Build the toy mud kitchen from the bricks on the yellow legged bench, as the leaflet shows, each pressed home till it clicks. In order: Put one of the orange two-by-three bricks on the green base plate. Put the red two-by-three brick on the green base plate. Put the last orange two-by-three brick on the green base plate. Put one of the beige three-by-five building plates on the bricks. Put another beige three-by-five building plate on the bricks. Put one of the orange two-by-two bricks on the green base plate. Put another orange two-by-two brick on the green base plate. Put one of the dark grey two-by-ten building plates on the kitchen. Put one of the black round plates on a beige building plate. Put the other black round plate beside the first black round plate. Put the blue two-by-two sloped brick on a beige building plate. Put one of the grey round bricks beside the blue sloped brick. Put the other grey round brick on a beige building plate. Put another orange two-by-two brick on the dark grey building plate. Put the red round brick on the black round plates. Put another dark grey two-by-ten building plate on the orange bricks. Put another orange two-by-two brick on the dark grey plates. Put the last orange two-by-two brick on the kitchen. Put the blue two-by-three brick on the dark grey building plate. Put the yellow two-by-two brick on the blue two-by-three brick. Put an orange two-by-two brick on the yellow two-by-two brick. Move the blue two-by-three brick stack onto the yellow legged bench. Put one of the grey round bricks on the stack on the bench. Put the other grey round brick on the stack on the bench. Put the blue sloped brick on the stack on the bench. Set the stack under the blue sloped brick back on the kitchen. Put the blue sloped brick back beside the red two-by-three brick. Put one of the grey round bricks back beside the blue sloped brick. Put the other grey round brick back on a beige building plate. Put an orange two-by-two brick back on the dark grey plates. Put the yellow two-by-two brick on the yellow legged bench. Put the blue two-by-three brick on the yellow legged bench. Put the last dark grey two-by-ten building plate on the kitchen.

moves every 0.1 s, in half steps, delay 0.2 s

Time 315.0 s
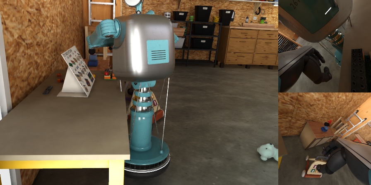C518 R506547802500600500449500586040t515519624i521574625m504574625e573546773 L475603734500600500423500564008t518470606i518436608m506457574e418551696

hold
hold
hold
hold
Lt500502503i499497505m500500503
Lt500512513i498485514m499496520
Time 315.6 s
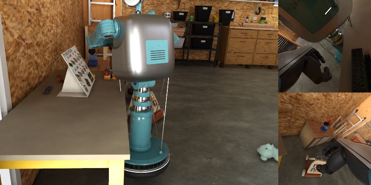C518 R507547802500600500449500586040t515519624i521574625m504574625e574546772 L475603734500600500424500565008t518470606i518436608m506457574e417551697

Lt501528518i500471517m498475543
Lt500536513i502467510m496451545
Lt498529504i504475502m498443529
Lt497516499i504490500m500465509
Lt498507498i503495499m501480500
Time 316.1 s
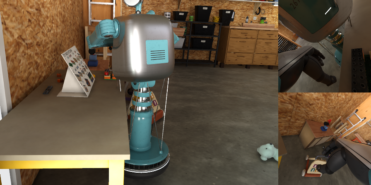C518 R507547802500600500449500586040t515519624i521574625m504574625e574546772 L475603734500600500424500565073t518501625i518403625m503424622e417551697

Lt499503499m501492499
hold
hold
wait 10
L504480504500496500500t500489501i500503500m500506500
L511456507500492500500t500484501i500509500m500512500
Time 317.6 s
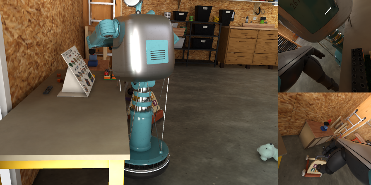C518 R507547802500600500449500586040t515519624i521574625m504574625e574546772 L475603734500600500424500565096t515512623i521398625m504394625e417551697

L519428510500486500500t500484501m500512500
L523410511500482500500t499487500i500505498m500512500e492448515
L526400513500480500500t499487500i500507499m500512500e488418519
L526396513500478500500t500493500i500511500m500512500e488400517
L526394513500478498500t500495500i500512500m500511500e496406515
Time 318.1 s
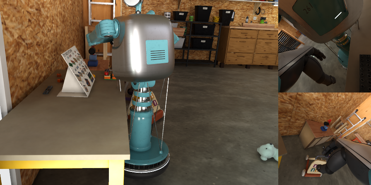C518 R507547802500600500449500586040t515519624i521574625m504574625e574546772 L479589736500600500418500557072t515494624i521408626m504407625e416544699

L524394513500478498500t500497500i500505500m500505500e503432510
L515394510500480500500t500501500i501500500m500499500e502448504
L503396506500480500500t500495500i500503500m500501500e496446498
L477402495500478500500t500499500i500502500e474448485
L452414485500478498500t500495500i500503500e452456467
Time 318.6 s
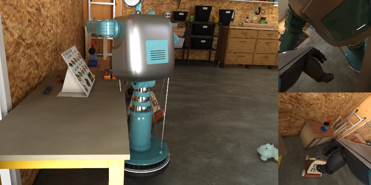C518 R507547802500600500449500586040t515519624i521574625m504574625e574546772 L485561739500600500408500540051t515486624i521419625m504420625e416523702

L427438474500478498500t500501500i500501500
L410462468498480500500
L399484463498480500500
L397496464500480500500e423506424
L397504462500478500500e428504418
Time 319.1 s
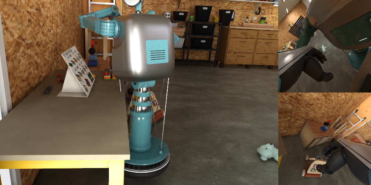C518 R507547802500600500449500586040t515519624i521574625m504574625e574546772 L471542735500600500402500521047t515484624i521422625m504421625e402514693

L399504461498478500500
L399506461498480500500
L399506463498480500500
L397506464498480500500
L397506462500478500500e468506415
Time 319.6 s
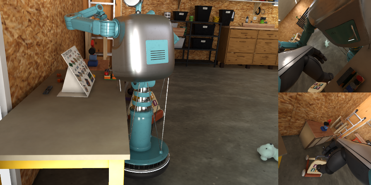C518 R507547802500600500449500586040t515519624i521574625m504574625e574546772 L444542724501600500400501502048t515485624i521422625m504421625e384517671

L397506462500478502500e474502414
L399506461498480502500e481502422
L399506463498480500500
L397506464498478500500
L397504462500478502500
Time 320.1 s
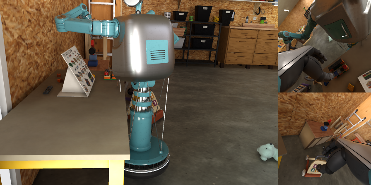C518 R507547802500600500449500586040t515519624i521574625m504574625e574546772 L416544714501600500402501483048t515485624i521422625m504421625e376519649

L399506461500480502500
L399506461500480502500
L399508461498478500500e501494458
L399512461498478500500
L403518459500480502500
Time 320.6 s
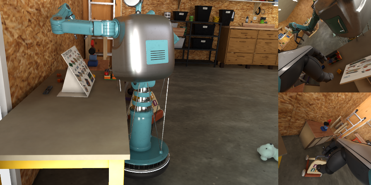C518 R507547802500600500449500586040t515519624i521574625m504574625e574546772 L389545704501600501407501464048t515485624i521422625m504421625e375521634

L409534458500480502500
L417548457498478502500
L433568459498478502500
L449584462500478502500
L470596465500478502500
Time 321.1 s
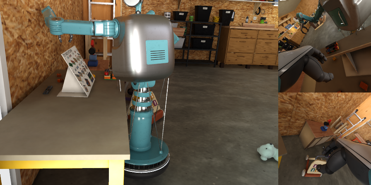C518 R507547802500600500449500586040t515519624i521574625m504574625e574546772 L364552693501600500416501446048t515485624i521422625m504421625e375522625

L486600467500478500500
L499604472500480500500
L505604475500480500500
L508606479500480502500
L508606481500478502500e509506475
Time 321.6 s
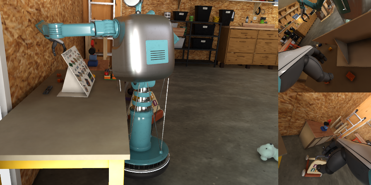C518 R507547802500600500449500586040t515519624i521574625m504574625e574546772 L357577684501600500428500431048t515485624i521422625m504421625e378528614

L508604483500478500500
L504596485502480500500
L503580490500486500500
L502556496500492500500
L502528500
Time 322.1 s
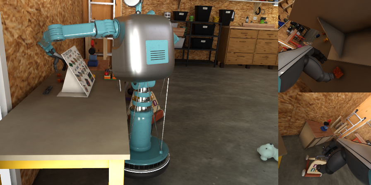C518 R507547802500600500449500586040t515519624i521574625m504574625e574546772 L359605679500600500442500418048t515485624i521422625m504421625e380532608

L500508500
hold
L500500500
L500502500
L500510500
L500522500
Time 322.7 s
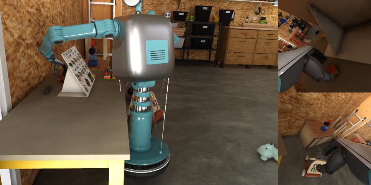C518 R507547802500600500449500586040t515519624i521574625m504574625e574546772 L359613679500600500445500416048t515485624i521422625m504421625e380534609

L500530500
L500532500t500497500i500503500m500503500
L500528500t500492500i500509500m500508500
L500520500t500488500i500512500m500512500
L500510500t500489500i500512500m500512500
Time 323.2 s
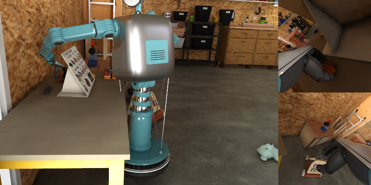C518 R507547802500600500449500586040t515519624i521574625m504574625e574546772 L359618679501600500445500416047t515484624i521422625m504422625e380537611

Lt500490500i500506500m500510500
Lt500498499i500503499m500501499
Lt501488496i500508497m500502498
Lt502479494i499513496m500505497
L500498500t502476493i499515496m500507498
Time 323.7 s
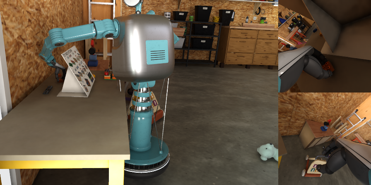C518 R507547802500600500449500586040t515519624i521574625m504574625e574546772 L359621679500600500445500416028t515476625i521433626m504433626e380538612

L500478500i499516495m500508497
L500454498
L503426492
L504406485500504500500
L505394477500514500500
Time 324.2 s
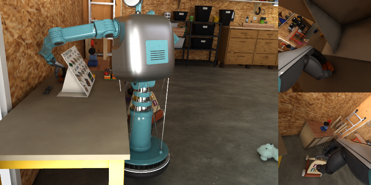C518 R507547802500600500449500586040t515519624i521574625m504574625e574546772 L359616679500600500445500416026t515474624i521434625m504433625e380536610

L507392471500526500500
L510394465500532500500
L510394463500534498500
L510394461500534498500
L512396460500536498500
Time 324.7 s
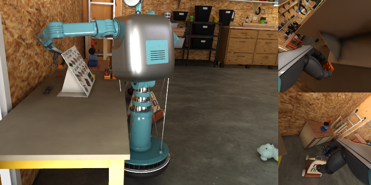C518 R507547802500600500449500586040t515519624i521574625m504574625e574546772 L361589672499600500433500426026t515474624i521434625m504433625e383526601

L518398462500536498500
L526398465498536498500
L541402471498536498500
L558412479500536498500
L579428491500536498500
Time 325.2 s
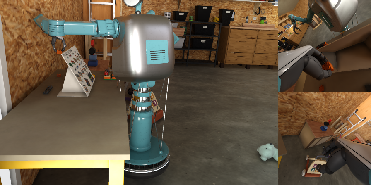C518 R507547802500600500449500586040t515519624i521574625m504574625e574546772 L365562662500600500413500450026t515474624i521434625m504433625e384522598

L595444501500534500500
L604464512500534498500
L609480520500536498500
L612492525500536498500
L612498527500536496500e478500539
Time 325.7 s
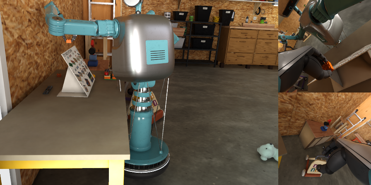C518 R507547802500600500449500586040t515519624i521574625m504574625e574546772 L386544660499600500402499480026t515474624i521434625m504433625e385520598

L612500529500536496500e474498555
L612500529500536496500e472498570
L612502529500534496500
L612502529500534498500
L611506534500536498500
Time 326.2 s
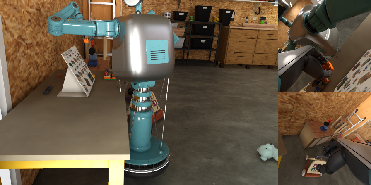C518 R507547802500600500449500586040t515519624i521574625m504574625e574546772 L415543667499600500401499512026t515474624i521434625m504433625e379520610

L607512540500536496500
L598526551500536496500e503506651
L587538560502536496500e519512649
L565552571502534496500e531526633
L543564580500532498500e537538614
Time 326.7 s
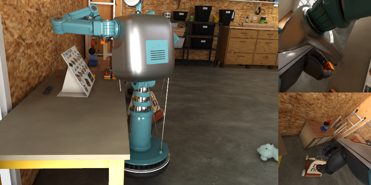C518 R507547802500600500449500586040t515519624i521574625m504574625e574546772 L442547676498600499410499543026t515475624i521434625m504433625e375521643

L521572580500526498500e536542584
L507572576502516498500
L497560559502508498500
L495544541
L497524523
